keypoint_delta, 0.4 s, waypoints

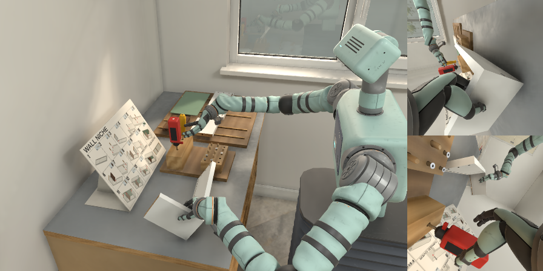R -87 722 1219, -93 36 -3, 0 -7 -100, 75, tips 13 -5 105, 20 83 105, 5 83 105. L -86 803 808, -75 66 11, -16 -1 -99, 11, tips 13 -24 104, 19 -48 105, 5 -48 105. Base. Camera 912, -1 52 85, 100 2 0

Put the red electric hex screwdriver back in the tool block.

R500500500500500504500499495t500500500i500500500m500500500 L578553480451399518447399496t506460477i497521489m498521487 B500500500
